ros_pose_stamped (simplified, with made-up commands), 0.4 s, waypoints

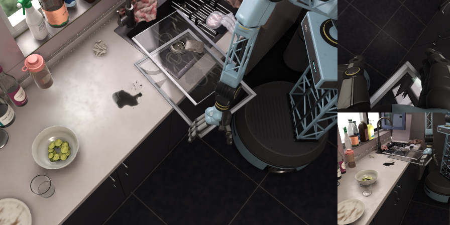R 586 363 830, 16 42 -89, 99 -11 13, 152, tips 0 -93 176, 30 90 178, 0 90 178, -30 90 178. Camera 825 953 2289, -3 -44 -90, -100 0 3
pose: {position: {x: 0.5861, y: 0.3635, z: 0.8302}, orientation: {x: -0.716, y: -0.659, z: -0.207, w: 0.101}}
gripper: {position: 0.1523}
thumb: {thumb_x: 0.0000, thumb_y: -0.0930, thumb_z: 0.1759}
index: {index_x: 0.0303, index_y: 0.0903, index_z: 0.1783}
middle: {middle_x: 0.0000, middle_y: 0.0904, middle_z: 0.1783}
ring: {ring_x: -0.0303, ring_y: 0.0896, ring_z: 0.1781}

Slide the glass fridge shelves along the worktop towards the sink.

pose: {position: {x: 0.5663, y: 0.3731, z: 0.8390}, orientation: {x: -0.723, y: -0.652, z: -0.203, w: 0.103}}
thumb: {thumb_x: 0.0000, thumb_y: -0.0929, thumb_z: 0.1759}
index: {index_x: 0.0303, index_y: 0.0903, index_z: 0.1786}
middle: {middle_x: 0.0000, middle_y: 0.0904, middle_z: 0.1786}
ring: {ring_x: -0.0303, ring_y: 0.0823, ring_z: 0.1807}
